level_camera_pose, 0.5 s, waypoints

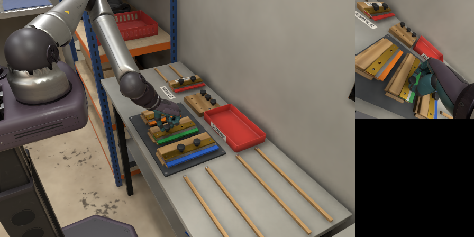R -36 647 795, 0 100 0, 89 0 46, 11, tips 14 28 125, 16 63 125, 6 45 69, -10 41 62, -22 41 56. Base. Camera 1552, 0 61 79, 100 0 0
R491662449500600500589500546011t500500500i500500500m500500500r500500500l500500500 B500500500

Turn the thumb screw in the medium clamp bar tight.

R491662449500600500589500546015t491498500i510503500m500500499
